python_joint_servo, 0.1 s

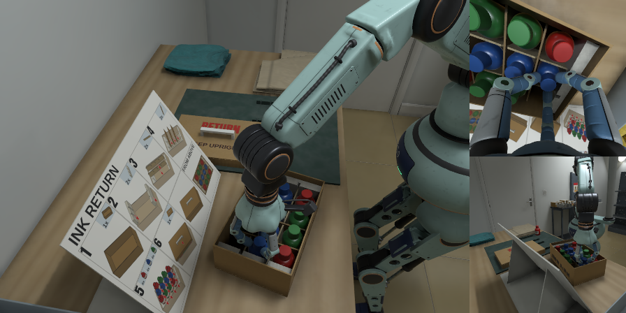R joints -41 47 74 -4 55 -23, 446 406 85, -2 0 -100, 40 92 -1, 28, tips 0 -21 146, 19 12 146, -19 11 146. Torso joints 297. Base. Camera 418 824 732, 13 -71 -69, -98 -17 -1
arm.servo_j([-0.721, 0.818, 1.293, -0.075, 0.961, -0.397])
arm.gripper.move(0.028)
arm.move_thumb(0.000, -0.021, 0.146)
arm.move_index(0.019, 0.012, 0.146)
arm.move_middle(-0.019, 0.011, 0.146)
torso.move(0.297)
base.move(0.000, 0.000, 0.000)

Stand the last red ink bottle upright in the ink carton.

arm.servo_j([-0.722, 0.805, 1.294, -0.074, 0.973, -0.398])
arm.gripper.move(0.029)
arm.move_thumb(0.000, -0.023, 0.146)
arm.move_middle(-0.020, 0.011, 0.146)
